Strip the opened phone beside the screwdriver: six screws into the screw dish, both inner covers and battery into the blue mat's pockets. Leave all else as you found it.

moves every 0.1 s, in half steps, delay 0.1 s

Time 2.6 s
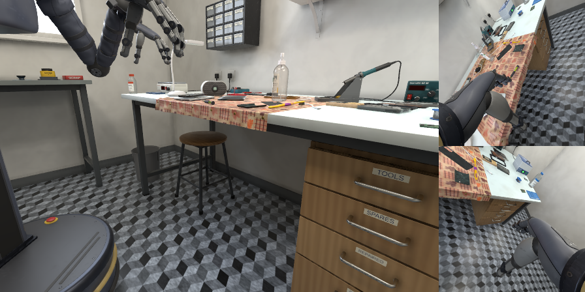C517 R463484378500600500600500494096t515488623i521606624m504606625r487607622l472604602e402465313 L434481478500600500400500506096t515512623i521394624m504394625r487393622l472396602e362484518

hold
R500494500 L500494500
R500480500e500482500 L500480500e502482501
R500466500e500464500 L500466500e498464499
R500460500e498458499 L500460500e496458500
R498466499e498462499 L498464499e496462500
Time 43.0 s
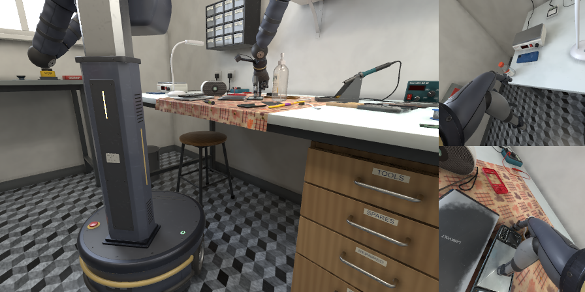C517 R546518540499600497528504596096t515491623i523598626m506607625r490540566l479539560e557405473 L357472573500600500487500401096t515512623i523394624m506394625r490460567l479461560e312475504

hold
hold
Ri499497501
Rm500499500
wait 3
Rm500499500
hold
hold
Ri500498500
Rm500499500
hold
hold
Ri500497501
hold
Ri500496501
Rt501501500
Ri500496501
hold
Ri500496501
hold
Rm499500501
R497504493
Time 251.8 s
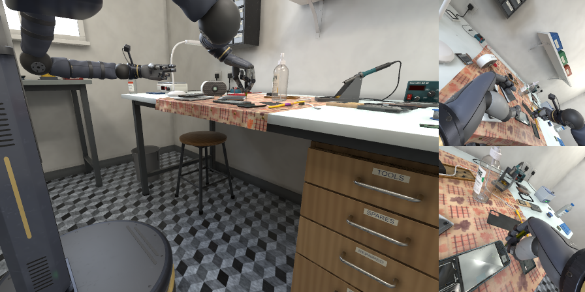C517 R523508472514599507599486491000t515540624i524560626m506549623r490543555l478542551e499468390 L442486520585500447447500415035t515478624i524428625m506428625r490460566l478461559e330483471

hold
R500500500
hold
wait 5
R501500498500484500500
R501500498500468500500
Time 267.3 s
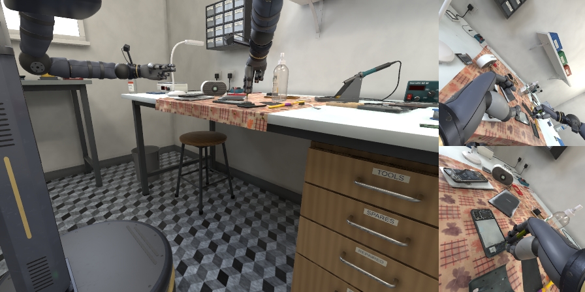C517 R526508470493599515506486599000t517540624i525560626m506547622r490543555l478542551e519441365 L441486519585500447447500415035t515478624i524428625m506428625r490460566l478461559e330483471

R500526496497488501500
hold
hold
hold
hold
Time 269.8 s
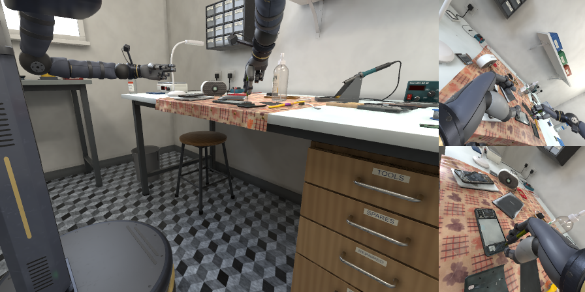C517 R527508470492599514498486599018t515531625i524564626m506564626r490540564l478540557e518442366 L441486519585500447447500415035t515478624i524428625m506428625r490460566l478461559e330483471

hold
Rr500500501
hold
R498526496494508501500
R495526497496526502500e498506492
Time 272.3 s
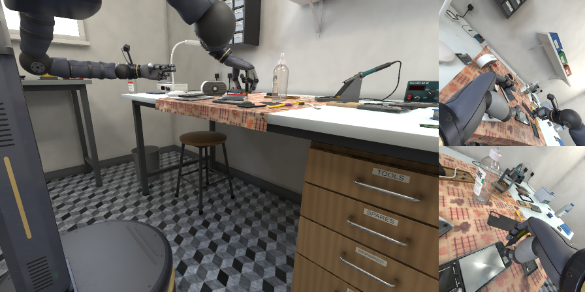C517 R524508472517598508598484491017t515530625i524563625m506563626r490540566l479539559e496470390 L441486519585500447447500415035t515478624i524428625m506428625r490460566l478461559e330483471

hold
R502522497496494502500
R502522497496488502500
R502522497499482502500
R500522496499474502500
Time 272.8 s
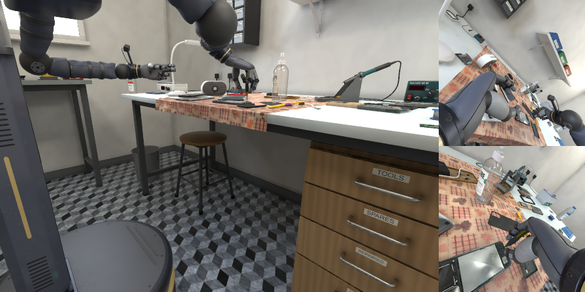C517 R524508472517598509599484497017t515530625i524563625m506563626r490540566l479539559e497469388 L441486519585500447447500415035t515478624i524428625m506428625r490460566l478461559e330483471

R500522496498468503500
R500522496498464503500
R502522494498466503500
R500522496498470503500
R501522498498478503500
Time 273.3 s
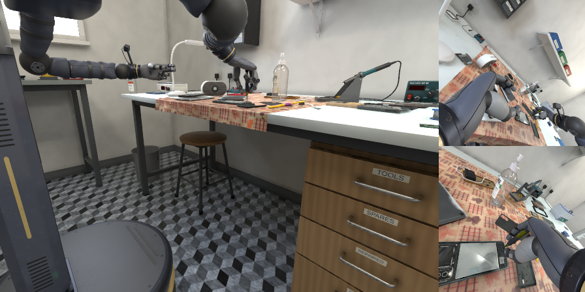C517 R525508472513598513595484526017t515530625i524563625m506563626r490540566l479539559e501468379 L441486519585500447447500415035t515478624i524428625m506428625r490460566l478461559e330483471

R501522498498484503500
R499522497
hold
hold
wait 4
R500522496499494502500e504496493
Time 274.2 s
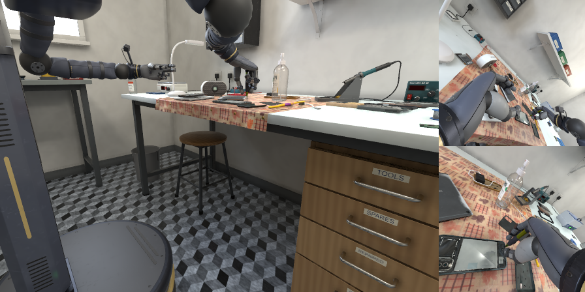C517 R524508472512598514592484535017t515530625i524563625m506563626r490540566l479539559e503466375 L441486519585500447447500415035t515478624i524428625m506428625r490460566l478461559e330483471

R502522497499488502500
R502522497496482502500
R500522496496476502500
R500522496498468503500
R500522496498464503500
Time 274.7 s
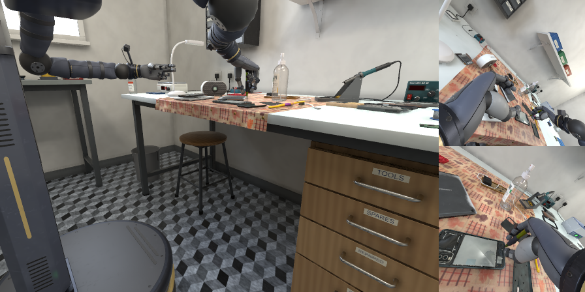C517 R525508471510598515587483547017t515530625i524563625m506563626r490540566l479539559e506464371 L441486519585500447447500415035t515478624i524428625m506428625r490460566l478461559e330483471

R502522497499466502500
R502522497499470502500
R500522496496478502500
R500522496496484502500
hold
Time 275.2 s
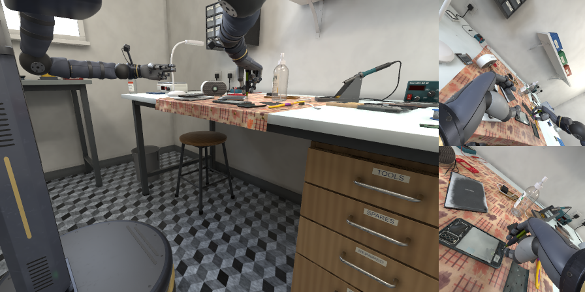C517 R525508471506598518570483569017t515530625i524563625m506563626r490540566l479539559e509459365 L441486519585500447447500415035t515478624i524428625m506428625r490460566l478461559e330483471

hold
hold
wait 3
R500522496497494501500
R502522497497488501500
R502522497498482503500
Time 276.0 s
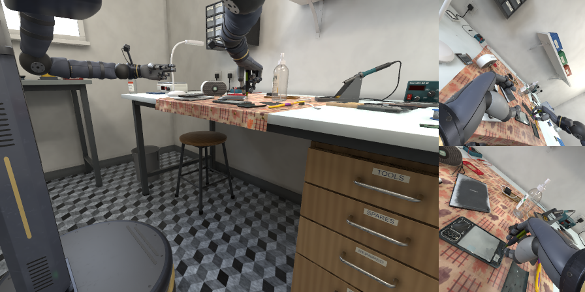C517 R525508471505598518566483573017t515530625i524563625m506563626r490540566l479539559e510458364 L441486519585500447447500415035t515478624i524428625m506428625r490460566l478461559e330483471

R502522497498476503500e513478491
R500522496496468502500
R503522495496464502500
R502522497496466502500
R502522497497472501500
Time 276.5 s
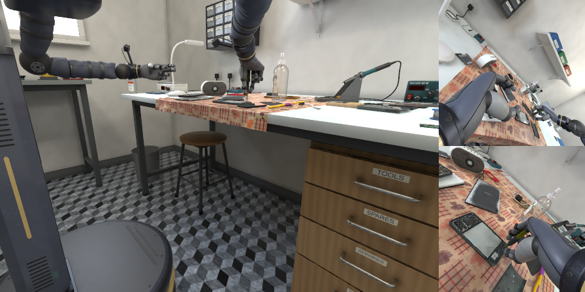C517 R525508471500598518546484588017t515530625i524563625m506563626r490540566l479539559e514451362 L441486519585500447447500415035t515478624i524428625m506428625r490460566l478461559e330483471

R500522496499478502500
R502522494496484502500
R500522496496492502500
hold
R500522496
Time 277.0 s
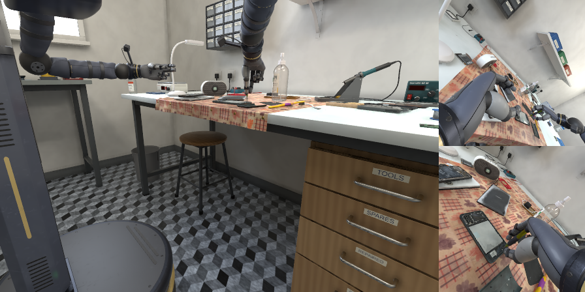C517 R525508471497598518529484594017t515530625i524563625m506563626r490540566l479539559e517446362 L441486519585500447447500415035t515478624i524428625m506428625r490460566l478461559e330483471

hold
hold
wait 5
R498522496497494501500
R498522496497488501500
R500522496497482501500
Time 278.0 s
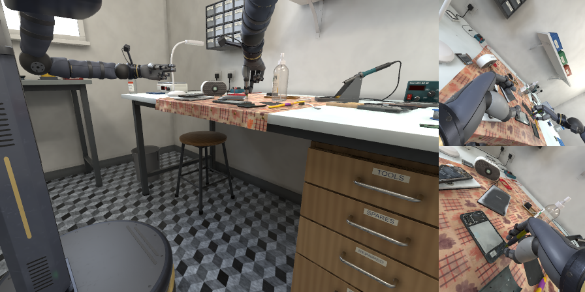C517 R525508471496598518527483595017t515530625i524563625m506563626r490540566l479539559e517445362 L441486519585500447447500415035t515478624i524428625m506428625r490460566l478461559e330483471

R503522495496476502500
R503522495496468502500
R502522497497464501500
R501522498497466501500
R499522497497470501500
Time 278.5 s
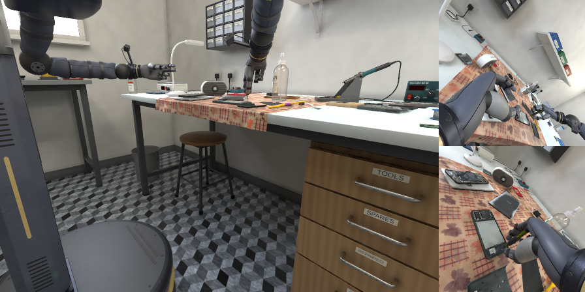C517 R526508471492598517503484599017t515530625i524563625m506563626r490540566l479539559e519441365 L441486519585500447447500415035t515478624i524428625m506428625r490460566l478461559e330483471

R499522497497476501500
R499522497497484501500
hold
R498522496496496502500
hold
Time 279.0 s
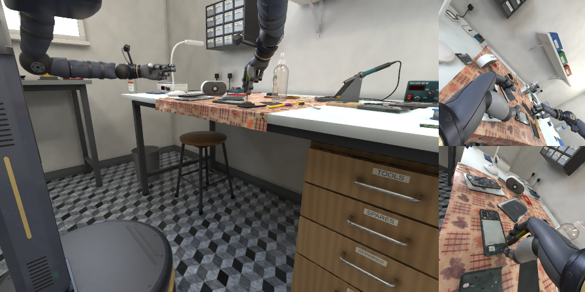C517 R526508471490598515485484598017t515530625i524563625m506563626r490540566l479539559e518444368 L441486519585500447447500415035t515478624i524428625m506428625r490460566l478461559e330483471

hold
hold
hold
hold
R498522496497494501500
R498522496497488501500
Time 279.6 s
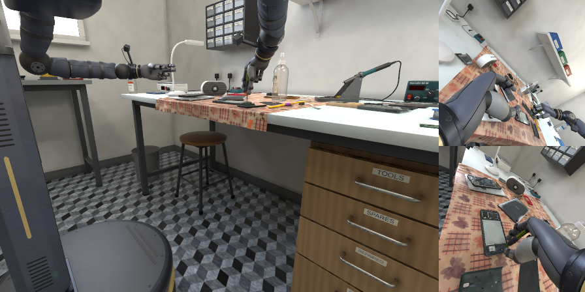C517 R526508471489598515484484597017t515530625i524563625m506563626r490540566l479539559e518444368 L441486519585500447447500415035t515478624i524428625m506428625r490460566l478461559e330483471

R500522496497482501500
R500522496497474501500
R501522498497468501500
R501522498497464501500
R500522500497466501500
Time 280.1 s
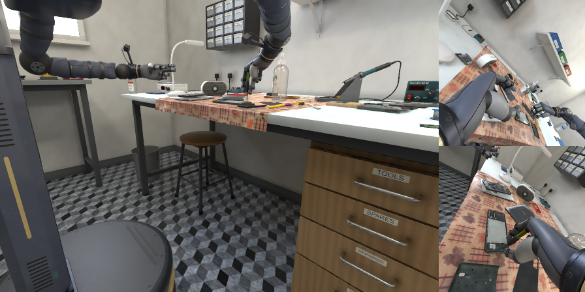C517 R526508471486598512463484591017t515530625i524563625m506563626r490540566l479539559e517446373 L441486519585500447447500415035t515478624i524428625m506428625r490460566l478461559e330483471

R498522499498470499500
R499522497498476499500
R500522496497484501500
R500522496497492501500
Re500500507
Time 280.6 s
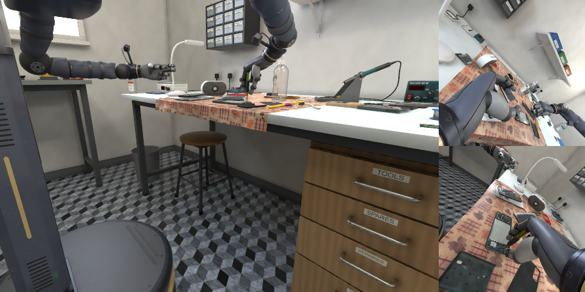C517 R526508472484598509444483581017t515530625i524563625m506563626r490540566l479539559e515446382 L441486519585500447447500415035t515478624i524428625m506428625r490460566l478461559e330483471

hold
hold
hold
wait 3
R499524494496536500500
R497524493496572500500
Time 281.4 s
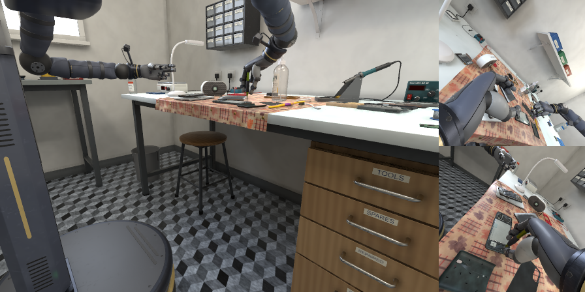C517 R526508472484598509444483581017t515530625i524563625m506563626r490540566l479539559e515446383 L441486519585500447447500415035t515478624i524428625m506428625r490460566l478461559e330483471

R496522488498572499500e515482424
R494522491499554502500e513472454
R496522495499544502500
R495524497497540501500
R494524494497540501500e500500486
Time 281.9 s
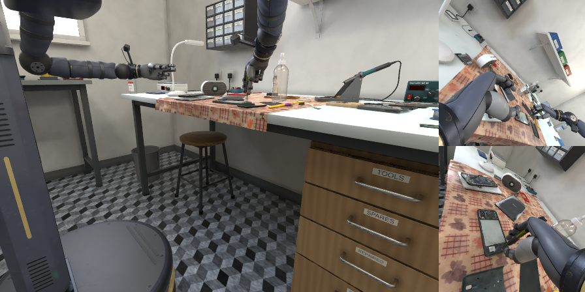C517 R526508471491598516496484599017t515530625i524563625m506563626r490540566l479539559e519440367 L442486519585500447447500415035t515478624i524428625m506428625r490460566l478461559e330483471

R493524493497540501500e488532482
R494524494496542502500
R495524497496544502500
R497524498497544501500
R497524498497550501500
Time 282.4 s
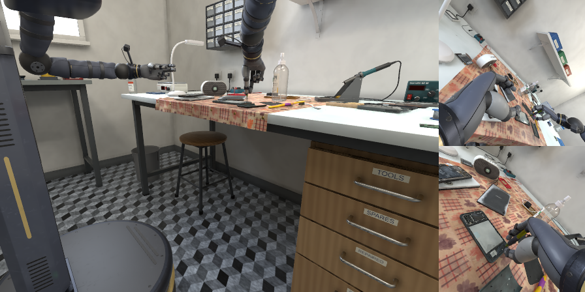C517 R525508471497598518533484593017t515530625i524563625m506563626r490540566l479539559e517445362 L441486519585500447447500415035t515478624i524428625m506428625r490460566l478461559e330483471

R497524498497572501500
R494524498497592501500e455576545
R494522501499600502500e453568570
R495522504499600502500e449560591
R495522504497600501500e443550606
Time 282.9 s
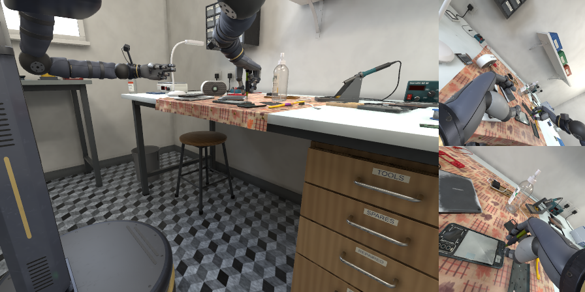C517 R525508471509598516586484548017t515530625i524563625m506563626r490540566l479539559e508461371 L441486519585500447447500415035t515478624i524428625m506428625r490460566l478461559e330483471

R493522503496588502500e447534601
R494522501496550502500
R498522499497516501500
hold
R500522496
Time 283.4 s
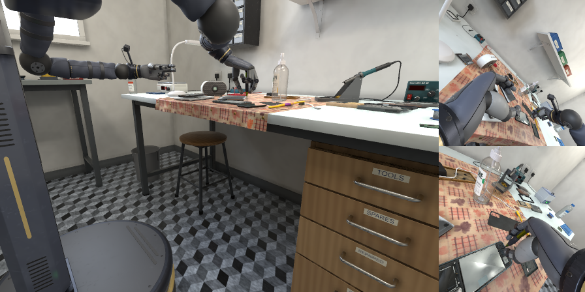C517 R524508472517598509598484492017t515530625i524563625m506563626r490540566l479539559e499468389 L441486520585500447447500415035t515478624i524428625m506428625r490460566l478461559e330483471

hold
hold
hold
hold
hold
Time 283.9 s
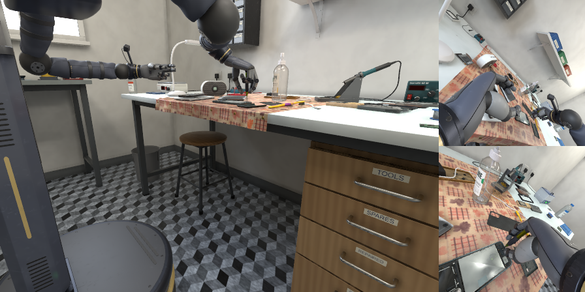C517 R524508472517598508598484491017t515530625i524563625m506563626r490540566l479539559e498468389 L441486520585500447447500415035t515478624i524428625m506428625r490460566l478461559e330483471

hold
R501522498498482503500
R502522497496462502500
R503522492496456502500
R503522492498454503500
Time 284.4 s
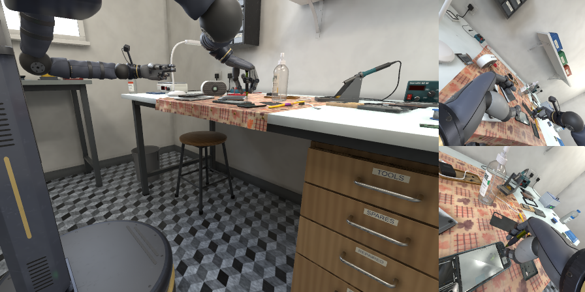C517 R524508472516598510599484505017t515530625i524563625m506563626r490540566l479539559e501467385 L441486520585500447447500415035t515478624i524428625m506428625r490460566l478461559e330483471

R500522496498454503500e523484446
R500522496499454502500e524480449
R502522494499454502500
R502522494498456503500
R500522496498472503500
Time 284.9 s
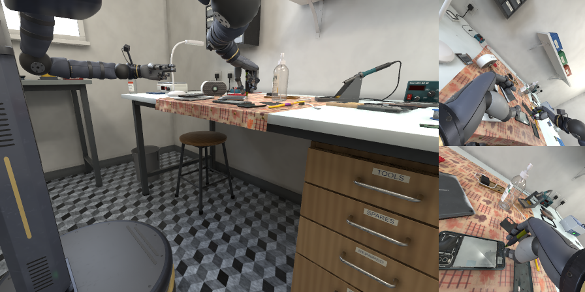C517 R525508471511598515587483546017t515530625i524563625m506563626r490540566l479539559e507462372 L441486520585500447447500415035t515478624i524428625m506428625r490460566l478461559e330483471

hold
hold
hold
hold
hold
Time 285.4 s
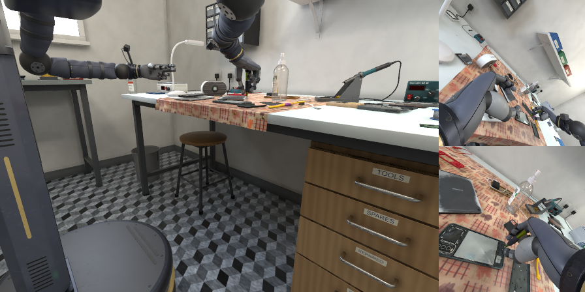C517 R525508471509598517581483556017t515530625i524563625m506563626r490540566l479539559e509460369 L441486520585500447447500415035t515478624i524428625m506428625r490460566l478461559e330483471

hold
hold
R500522496496482502500
R503522495496462502500
R503522495498456503500
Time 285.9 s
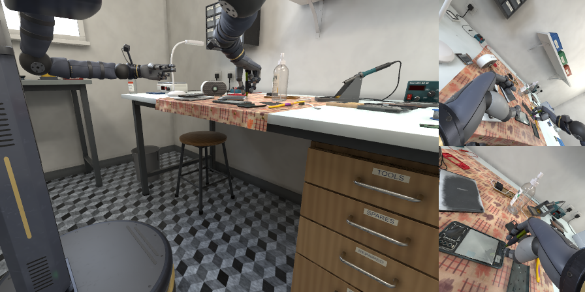C517 R525508471507598517575484564017t515530625i524563625m506563626r490540566l479539559e509459367 L441486520585500447447500415035t515478624i524428625m506428625r490460566l478461559e330483471

R503522495498454503500
R502522497496454502500e521462482
R502522497497454501500e522458492
R503524495499454502500
R503522495498458503500
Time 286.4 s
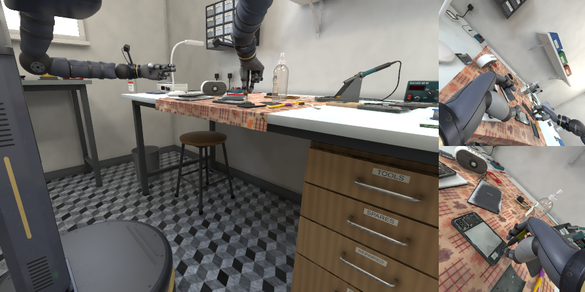C517 R525508471500598518541484590017t515530625i524563625m506563626r490540566l479539559e515449362 L441486520585500447447500415035t515478624i524428625m506428625r490460566l478461559e330483471

R503522495496474502500
hold
R500522496
hold
hold
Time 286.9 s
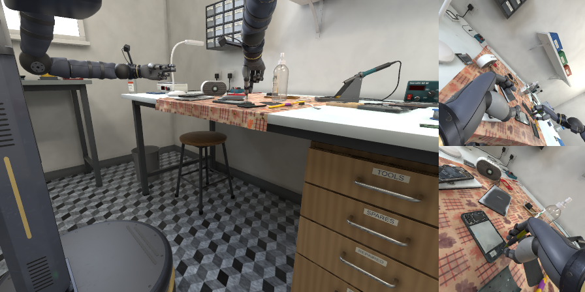C517 R526508471496598518527484595017t515530625i524563625m506563626r490540566l479539559e518442363 L441486520585500447447500415035t515478624i524428625m506428625r490460566l478461559e330483471

hold
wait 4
R498522496497482501500
R500524496497466501500
R505524496497462501500
R505522496496460502500
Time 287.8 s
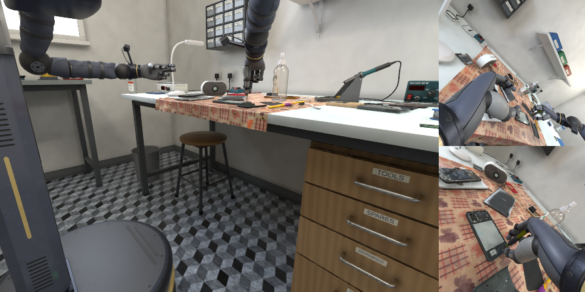C517 R525508471495598517515484598017t515530625i524563625m506563626r490540566l479539559e520439365 L441486519585500447447500415035t515478624i524428625m506428625r490460566l478461559e330483471

R502522497496458502500
R501522498497454501500
R499522497497452501500
R498522499497454501500
R498522499497464501500
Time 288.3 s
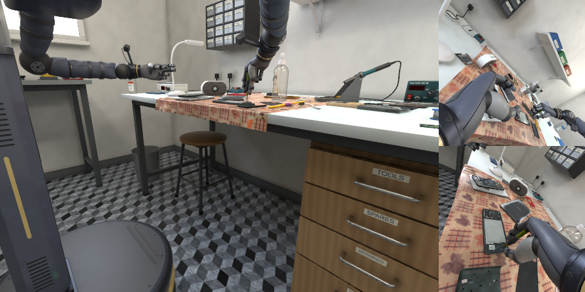C517 R526508471488598513475484596017t515530625i524563625m506563626r490540566l479539559e518443371 L441486519585500447447500415035t515478624i524428625m506428625r490460566l478461559e330483471

R499522497497482501500
hold
hold
hold
hold
